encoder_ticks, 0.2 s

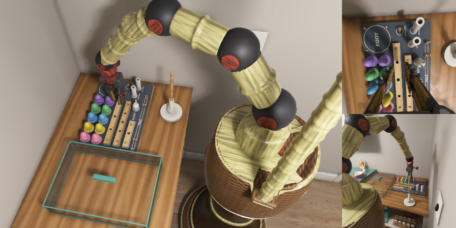R joints 9 41 33 70 -8 34 -103, 682 -124 103, 1 -8 -100, -98 -18 0, 33. Torso joints 416. Base. Camera 147 593 1236, 19 -53 -83, -93 -35 1
2149,2519,2422,2845,1957,2438,876,33,416,0,0,2048

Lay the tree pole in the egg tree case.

2103,2465,2446,2877,1774,2462,1083,35,416,0,0,2048
